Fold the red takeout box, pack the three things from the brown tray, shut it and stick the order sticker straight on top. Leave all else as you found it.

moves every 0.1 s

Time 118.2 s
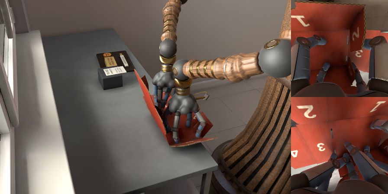C534 R524713549497595470448473419000t500528660i532505690m499534689r468504690e546611666 L541715507506598482589487456112t500566679i566499679m500434679r434500678e596597448

Rt500501499
Rm500498500
R500500500500500500500m500497500 Li506499502
Rm500496500
R499500501500497500500m500494499
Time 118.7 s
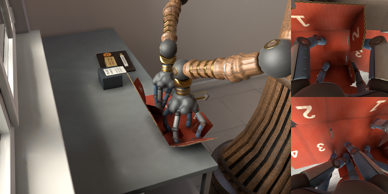C534 R524713548497596471447474419000t500528660i532505690m499534689r468504690e546612665 L541715507506598482589487456112t500566679i566499679m500434679r434500679e596597448

R498500504500491501500t500501499m500497499
R496500508499484502500m500497499
R495501511498478502500m500497499 Li506500502
R493501513497474503500t500501499e492481505
R492500514496473503500m500495499
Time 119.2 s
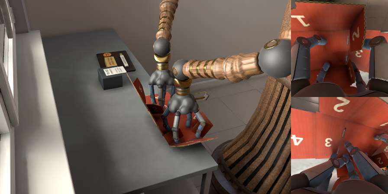C534 R521713554504595468483469407000t500528660i532505690m499533689r468504690e543605668 L541715507506598482589487456112t500566679i566499679m500434679r434500679e596597448

R491499514496472504500m500495499
R489499516495472506500t500500499 Lr500500499
R487498517494473507500m500499499 Li507500502m502490501
R486497517493474507500t500499500m500500499
R487497514494477507500t500504496m500501499e503498508
